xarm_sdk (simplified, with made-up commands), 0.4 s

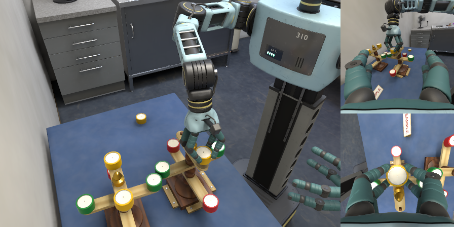R 565 47 254, 9 25 -96, 93 -36 0, 25, tips 19 -20 129, 19 21 130, -19 21 130, -19 -21 130. L 498 278 331, 16 -99 -7, -98 -15 -13, 112, tips 19 66 131, 19 -66 131, -19 -66 131, -19 66 131. Base. Camera 955 352 808, -51 -57 -65, -74 67 -1
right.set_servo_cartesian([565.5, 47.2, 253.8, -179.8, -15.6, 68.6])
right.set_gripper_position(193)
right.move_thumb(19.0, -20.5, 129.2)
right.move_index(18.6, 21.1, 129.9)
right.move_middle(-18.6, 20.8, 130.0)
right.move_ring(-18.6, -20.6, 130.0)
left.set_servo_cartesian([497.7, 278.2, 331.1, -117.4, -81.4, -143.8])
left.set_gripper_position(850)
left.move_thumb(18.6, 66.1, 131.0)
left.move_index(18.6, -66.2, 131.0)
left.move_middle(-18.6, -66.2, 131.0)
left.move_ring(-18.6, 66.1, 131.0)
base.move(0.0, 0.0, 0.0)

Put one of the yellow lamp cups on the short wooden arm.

right.set_servo_cartesian([565.2, 47.8, 245.5, -180.3, -16.9, 68.8])
right.set_gripper_position(80)
right.move_thumb(18.2, 6.4, 116.3)
right.move_index(19.6, -20.9, 102.8)
right.move_middle(-17.6, -21.2, 102.1)
right.move_ring(-17.6, 21.4, 102.1)
left.set_servo_cartesian([497.8, 278.3, 331.1, -117.7, -81.3, -143.6])
